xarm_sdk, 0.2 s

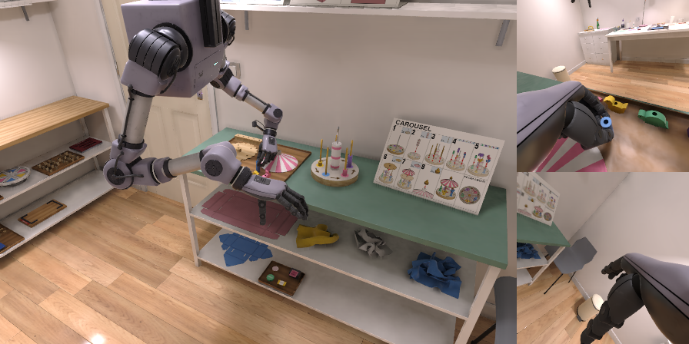R 380 -302 306, 36 -12 -92, 93 13 35, 96, tips 15 -12 123, 26 105 124, 5 106 125, -16 106 122, -40 102 103. L 123 381 54, -38 -21 -90, -48 88 0, 15, tips 15 -29 124, 22 -60 126, 5 -59 125, -11 -40 66, -27 -37 59. Base. Camera 522 -1008 885, -24 82 -52, 97 26 -4
right.set_servo_cartesian([379.6, -301.8, 306.4, 159.4, 9.0, 94.8])
right.set_gripper_position(850)
right.move_thumb(15.0, -12.1, 123.0)
right.move_index(25.9, 105.5, 124.4)
right.move_middle(5.0, 106.4, 125.3)
right.move_ring(-16.1, 106.2, 121.7)
right.move_little(-39.7, 102.0, 103.2)
left.set_servo_cartesian([122.9, 381.3, 53.6, 180.0, -25.9, -151.2])
left.set_gripper_position(133)
left.move_thumb(14.9, -29.4, 124.5)
left.move_index(21.6, -60.0, 125.9)
left.move_middle(5.0, -58.9, 125.0)
left.move_ring(-11.3, -40.5, 65.6)
left.move_little(-27.0, -37.5, 59.4)
base.move(0.0, 0.0, 0.0)

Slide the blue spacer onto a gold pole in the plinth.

right.set_servo_cartesian([379.5, -301.8, 306.4, 159.4, 9.0, 94.8])
right.move_thumb(15.0, -12.0, 123.1)
right.move_index(25.9, 105.4, 124.4)
right.move_middle(5.0, 106.3, 125.3)
right.move_ring(-16.1, 106.2, 121.8)
left.set_gripper_position(103)
left.move_thumb(15.3, -30.9, 123.8)
left.move_index(21.7, -58.6, 125.2)
left.move_middle(5.0, -56.5, 125.2)
left.move_ring(-11.5, -40.5, 65.2)
left.move_little(-27.3, -37.3, 58.9)
base.move(-0.1, 0.0, 0.0)
